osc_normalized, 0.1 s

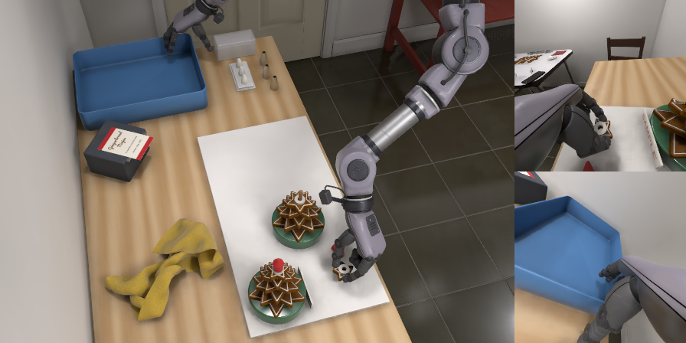R 621 41 52, 0 0 -100, 100 0 0, 96, tips 15 -12 123, 26 105 124, 5 106 125, -16 106 122, -40 102 103. L 284 779 45, 39 22 -89, 60 -80 6, 12, tips 13 -26 124, 22 -62 125, 5 -43 70, -11 -40 62, -27 -38 56. Base. Camera 486 1317 1062, -3 -62 -78, -100 5 -1

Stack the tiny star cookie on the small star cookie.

[0.000, 0.000, 0.000, 0.000, 0.000, 0.000, -1.00, 0.000, 0.000, 0.000, 0.000, 0.000, 0.000, 0.000, 0.000, 0.000, 0.000, 0.000, 0.000, 0.000, 0.000, 0.000, 0.033, -0.058, 0.107, 0.002, -0.001, -0.035, 1.00, 0.004, -0.013, 0.000, 0.000, 0.010, -0.003, 0.000, 0.000, -0.011, 0.000, 0.000, -0.008, 0.000, 0.000, -0.007, 0.000, 0.000, 0.000]
